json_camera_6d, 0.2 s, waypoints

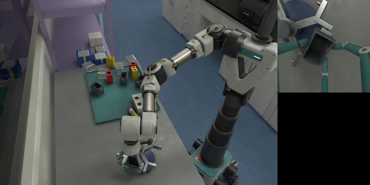R -30 346 1007, 1 74 67, -33 63 -70, 50, tips 0 -47 199, 20 14 198, -18 14 198. Base. Camera 1054, 1 -75 -66
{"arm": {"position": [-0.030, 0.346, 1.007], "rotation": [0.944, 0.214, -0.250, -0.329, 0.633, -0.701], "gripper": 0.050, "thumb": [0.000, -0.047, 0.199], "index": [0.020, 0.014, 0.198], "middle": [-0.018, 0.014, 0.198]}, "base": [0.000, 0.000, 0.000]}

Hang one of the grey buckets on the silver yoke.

{"arm": {"position": [-0.030, 0.365, 1.024], "rotation": [0.944, 0.215, -0.249, -0.328, 0.632, -0.702], "gripper": 0.035, "thumb": [0.000, -0.020, 0.195], "index": [0.020, -0.003, 0.196], "middle": [-0.014, -0.006, 0.193]}, "base": [0.000, 0.000, 0.000]}
